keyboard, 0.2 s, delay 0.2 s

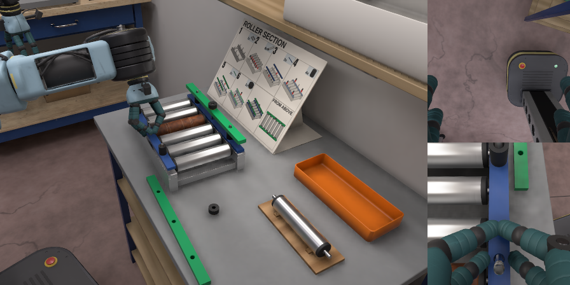R -175 591 860, 22 87 -45, -90 0 -44, 0, tips 18 -5 127, 19 5 127, -19 16 131, -19 -16 131. L -618 489 1151, 0 100 0, 71 0 -70, 112, tips 19 66 131, 19 -66 131, -19 -66 131, -19 66 131. Base. Camera 1482, 0 59 81, 100 0 0

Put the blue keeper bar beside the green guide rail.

-
